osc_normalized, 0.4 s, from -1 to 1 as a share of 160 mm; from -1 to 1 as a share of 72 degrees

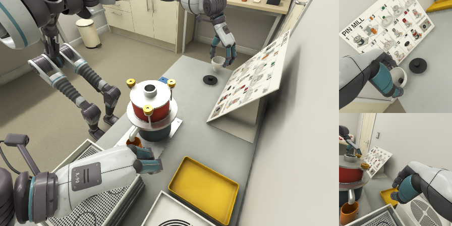R 857 -357 180, 15 46 -88, 69 58 43, 15, tips 21 40 153, 30 76 154, 6 75 154. L 835 342 75, 0 0 -100, -94 34 0, 71, tips 22 -13 153, 34 -104 155, 9 -104 155. Base. Camera 978 -442 540, -31 55 -77, 86 50 1

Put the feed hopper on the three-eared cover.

[0.000, 0.000, 0.000, 0.000, 0.000, 0.000, 0.75, 0.000, 0.000, 0.000, 0.000, 0.000, 0.000, 0.000, 0.000, 0.000, -0.068, -0.385, 0.227, 0.000, 0.000, 0.000, 0.05, 0.000, 0.000, 0.000, 0.000, 0.000, 0.000, 0.000, 0.000, 0.000, 0.000, 0.000, 0.000]
